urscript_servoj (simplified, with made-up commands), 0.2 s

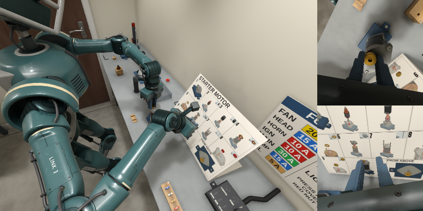R joints 48 76 -46 116 -118 50 29, 533 -331 198, 75 19 -64, 24 -97 -1, 24. L joints 91 -9 -89 71 -89 91 -163, 424 -132 153, 0 -1 -100, 89 46 0, 21. Torso joints 411. Base. Camera 252 -613 673, 28 64 -71, 93 -37 3
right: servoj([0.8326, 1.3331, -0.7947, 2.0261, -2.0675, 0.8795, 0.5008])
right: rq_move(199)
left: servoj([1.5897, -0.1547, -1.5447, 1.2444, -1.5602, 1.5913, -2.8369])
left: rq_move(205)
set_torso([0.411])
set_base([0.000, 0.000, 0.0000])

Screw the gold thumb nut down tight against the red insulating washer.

left: servoj([1.5924, -0.1584, -1.5479, 1.2438, -1.5629, 1.5941, -2.8936])
left: rq_move(218)
set_base([0.000, 0.000, -0.0001])
